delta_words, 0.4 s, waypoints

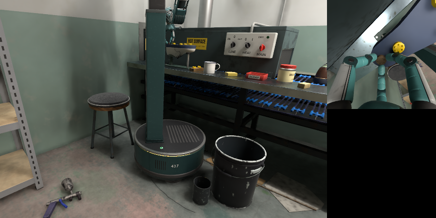R 54 28 1742, 0 100 0, -39 0 -92, 26, tips 0 -22 151, 18 10 152, -18 11 151. Base. Camera 910, 1 35 94, 100 -3 0

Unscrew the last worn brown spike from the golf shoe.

R left 1 up 1 tipnear 1 cw 50 open 3t500499500i502501500m499501500 B500500500
